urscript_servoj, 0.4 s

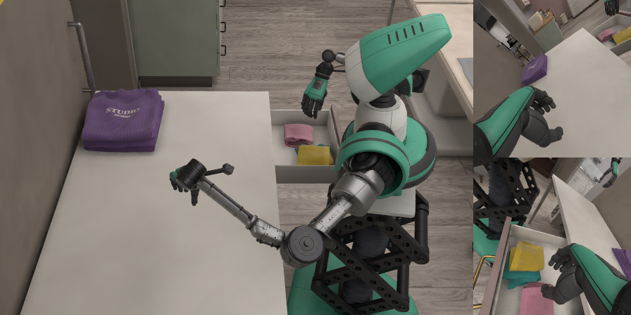R joints -47 50 52 118 100 -87 -80, 251 -418 863, -1 -4 -100, 25 97 -4, 40, tips 15 19 124, 21 74 126, 4 74 126, -12 75 122, -27 77 109. L joints 61 61 -35 90 98 -82 -39, 528 301 1025, 2 -4 -100, -51 86 -4, 40, tips 15 -19 124, 21 -74 125, 4 -75 125, -12 -75 121, -27 -76 110. Torso joints 253. Base. Camera 134 1310 2139, 19 -72 -67, -97 -26 1
servoj([-0.8147, 0.8650, 0.9036, 2.0646, 1.7432, -1.5260, -1.3993]) # right
rq_move(149) # right
set_thumb([0.015, 0.019, 0.124]) # right
set_index([0.021, 0.074, 0.126]) # right
set_middle([0.004, 0.074, 0.126]) # right
set_ring([-0.012, 0.075, 0.122]) # right
set_little([-0.027, 0.077, 0.109]) # right
servoj([1.0619, 1.0716, -0.6049, 1.5726, 1.7129, -1.4280, -0.6799]) # left
rq_move(148) # left
set_thumb([0.015, -0.019, 0.124]) # left
set_index([0.021, -0.074, 0.125]) # left
set_middle([0.004, -0.075, 0.125]) # left
set_ring([-0.012, -0.075, 0.121]) # left
set_little([-0.027, -0.076, 0.110]) # left
set_torso([0.253])
set_base([0.000, 0.000, 0.0000])

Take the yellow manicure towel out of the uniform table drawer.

servoj([-0.8089, 0.8877, 0.8600, 2.0690, 1.7306, -1.5164, -1.4334]) # right
set_index([0.021, 0.075, 0.126]) # right
set_little([-0.027, 0.076, 0.110]) # right
servoj([1.0623, 1.0709, -0.6053, 1.5714, 1.7125, -1.4283, -0.6804]) # left
set_middle([0.004, -0.074, 0.125]) # left
set_little([-0.027, -0.077, 0.110]) # left
set_base([0.000, 0.000, 0.0002])
